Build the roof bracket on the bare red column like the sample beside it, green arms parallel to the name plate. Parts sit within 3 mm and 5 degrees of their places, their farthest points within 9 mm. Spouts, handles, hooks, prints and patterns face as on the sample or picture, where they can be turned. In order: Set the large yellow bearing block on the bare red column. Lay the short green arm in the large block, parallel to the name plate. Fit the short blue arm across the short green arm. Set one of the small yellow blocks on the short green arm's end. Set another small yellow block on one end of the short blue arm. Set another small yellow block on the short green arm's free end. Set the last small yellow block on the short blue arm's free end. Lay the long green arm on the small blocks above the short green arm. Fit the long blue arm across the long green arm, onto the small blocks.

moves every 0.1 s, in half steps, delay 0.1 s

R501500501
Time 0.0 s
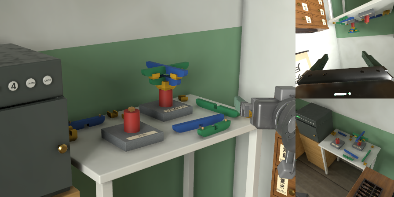C517 R563566450500510599400498500110e601478399

B502499500
B508497500
B517493500
B526490500
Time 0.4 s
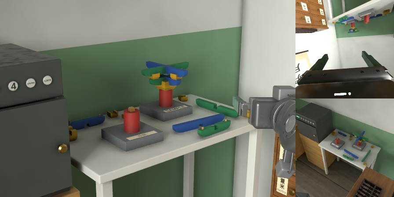C517 R561566452500510600400498500110e598478402

R500500506 B533487500
B540484500
B546482500
B552480500
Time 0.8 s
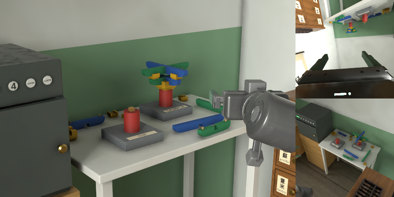C517 R547566468500510599400498500110e586478415

B557478500
B560476500
B563475500
B564475500
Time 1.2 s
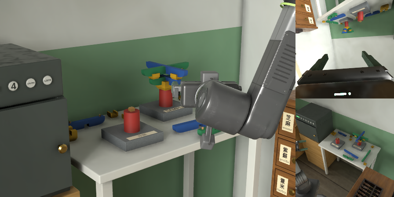C517 R530566486500510599400499500110e568478436

B565475500
B564475499
B562475500
B559477500
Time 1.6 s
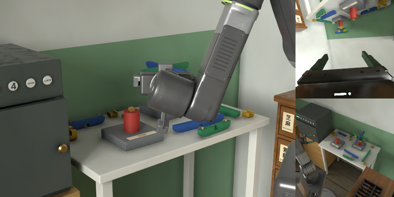C517 R509566509500510599400499500110e547478458

B555478500
B551480500
B545482500
B538485500
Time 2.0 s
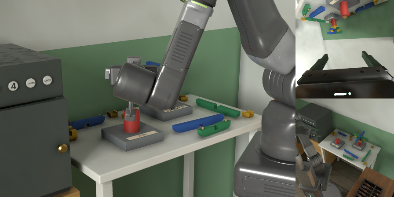C517 R493566527500510599400499500110e531478476

B531488500
B523491500
B515494500
B507498500
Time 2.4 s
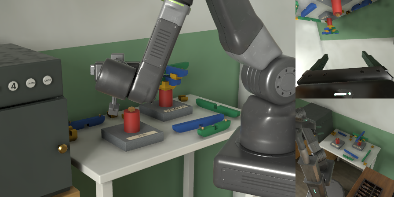C517 R485566535500510599400499500110e523478484

hold
hold
hold
hold
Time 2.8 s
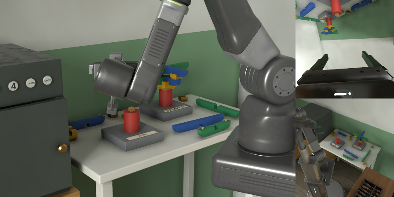C517 R485566535500510599400499500110e523478484

hold
hold
R497500511500500500462
R489500524497502500500
R483504537490506501500
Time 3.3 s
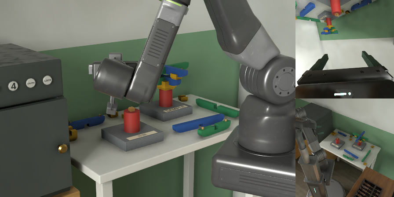C517 R484566537500510599400499500110e522478486

R481506544480510502500
R483510540472514501500
R484510533467516503500
R486510529466516504500
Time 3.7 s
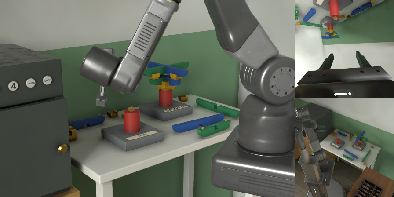C517 R479568545509527596400499509072e524476494

R486510529467518506500
R485510528469518507500
R483510526467518508500
R483508526467518508500
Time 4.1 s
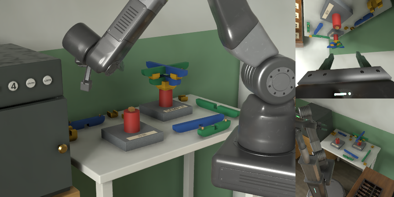C517 R476570551520550585403499523072e526474500

R482508525468518510500
R482508525470516511500
R482508525470516511500
R480508523468518513500
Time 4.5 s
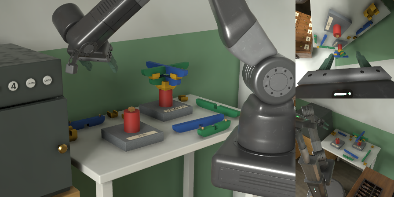C517 R471572557525570567407499536072e526474506

R479508522470518514500
R478508523471518516500
R478508523471518516500
R478506523472518517500
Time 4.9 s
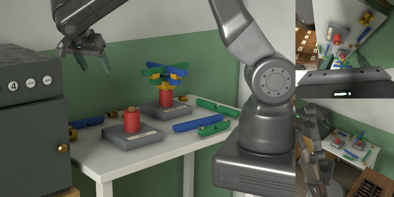C517 R465575562525587543414500550072e524475513

R476506522472518520500
R476506522472518520500
R476508522472518520500
R475508520473518521500
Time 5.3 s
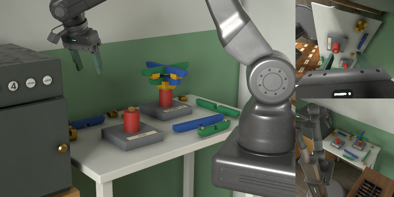C517 R460576566517596523420500561072e524476520

R473506521476518522500
R473506521476518522500
R472506523475516523500
R471506521476518524500
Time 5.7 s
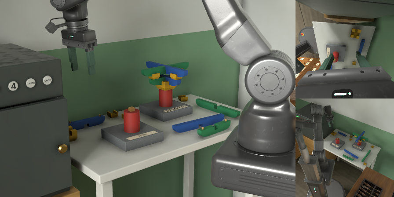C517 R454578571503600503430500571072e523478527

R471506521478518526500
R471508521480518526500
R471508521480518526500
R468512524482516525500
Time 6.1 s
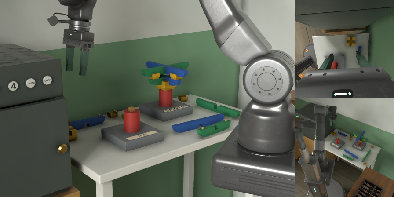C517 R447580576484598487440500580072e523480534

R466516525486514523500
R474520516491510517500
R483518508
R493512501
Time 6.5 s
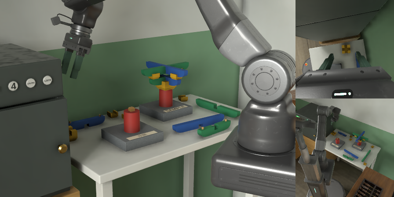C517 R440584581469593480447500585072e521484540

R499504499
hold
hold
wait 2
R503496497499500501500
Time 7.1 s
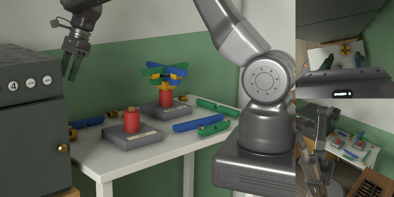C517 R440585581469593480447500585072e520484540

hold
hold
hold
R501502499
R501510499e500512500
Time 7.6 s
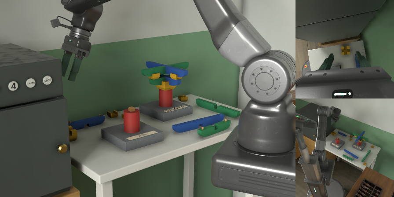C517 R440585581468593480447500585072e520484540

R501522499e500526500
R503534500e500538500
R503544500e499544501
R501554499e496548501
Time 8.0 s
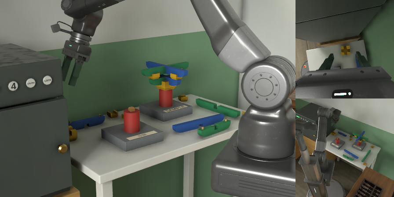C517 R440591581468593480447500585072e520491540

R501548499e496546501
R501540499e499542499
R501536499e500540500
R501540499e499542499
